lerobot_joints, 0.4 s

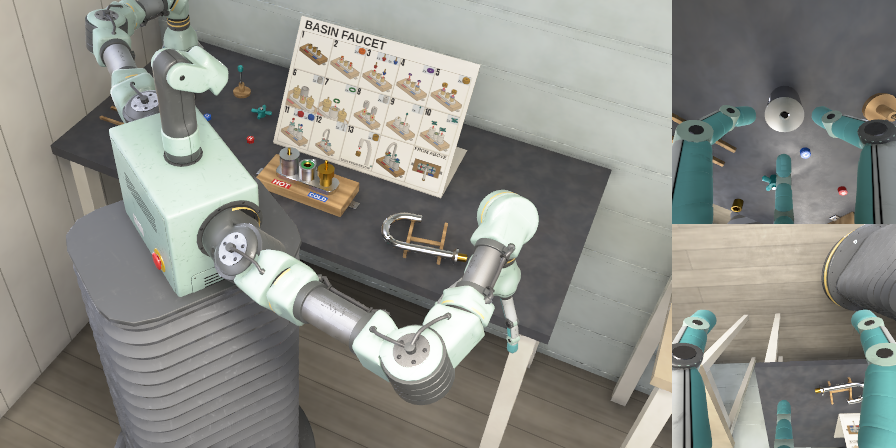R joints 128 78 -108 108 -126 133 72, 375 -454 1108, 0 0 -100, 0 100 0, 142, tips 0 -82 147, 71 41 147, -71 41 147. L joints 99 89 -109 63 -115 98 -44, 311 732 927, 0 0 -100, 98 22 0, 66, tips 0 41 146, 35 -21 146, -35 -21 146. Torso joints 383. Base. Camera -340 -1050 2205, 39 59 -71, 85 -52 3
{"right_j1.pos": 127.8, "right_j2.pos": 77.5, "right_j3.pos": -108.2, "right_j4.pos": 108.2, "right_j5.pos": -125.7, "right_j6.pos": 133.4, "right_j7.pos": 72.0, "right_grip.pos": 100, "right_thumb_x.pos": 0.0, "right_thumb_y.pos": -81.9, "right_thumb_z.pos": 146.7, "right_index_x.pos": 70.7, "right_index_y.pos": 40.8, "right_index_z.pos": 146.7, "right_middle_x.pos": -70.7, "right_middle_y.pos": 40.8, "right_middle_z.pos": 146.7, "left_j1.pos": 99.2, "left_j2.pos": 89.0, "left_j3.pos": -108.8, "left_j4.pos": 62.6, "left_j5.pos": -115.3, "left_j6.pos": 98.1, "left_j7.pos": -43.9, "left_grip.pos": 46, "left_thumb_x.pos": 0.0, "left_thumb_y.pos": 40.9, "left_thumb_z.pos": 146.3, "left_index_x.pos": 35.4, "left_index_y.pos": -20.6, "left_index_z.pos": 146.3, "left_middle_x.pos": -35.2, "left_middle_y.pos": -20.6, "left_middle_z.pos": 146.4, "t1.pos": 382.5, "forward.pos": 0.0, "left.pos": 0.0, "turn_left.pos": 0.0}

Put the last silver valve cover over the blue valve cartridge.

{"right_j1.pos": 127.9, "right_j2.pos": 77.6, "right_j3.pos": -108.2, "right_j4.pos": 108.3, "right_j5.pos": -125.8, "right_j6.pos": 133.4, "right_j7.pos": 72.0, "right_grip.pos": 100, "right_thumb_x.pos": 0.0, "right_thumb_y.pos": -81.8, "right_thumb_z.pos": 146.7, "right_index_x.pos": 70.7, "right_index_y.pos": 40.8, "right_index_z.pos": 146.8, "right_middle_x.pos": -70.7, "right_middle_y.pos": 40.8, "right_middle_z.pos": 146.8, "left_j1.pos": 92.9, "left_j2.pos": 86.9, "left_j3.pos": -111.5, "left_j4.pos": 59.6, "left_j5.pos": -106.1, "left_j6.pos": 88.1, "left_j7.pos": -41.7, "left_grip.pos": 37, "left_thumb_x.pos": 0.0, "left_thumb_y.pos": 33.2, "left_thumb_z.pos": 145.8, "left_index_x.pos": 27.2, "left_index_y.pos": -15.9, "left_index_z.pos": 145.2, "left_middle_x.pos": -27.0, "left_middle_y.pos": -15.9, "left_middle_z.pos": 145.3, "t1.pos": 382.5, "forward.pos": 0.1, "left.pos": -0.1, "turn_left.pos": 0.0}
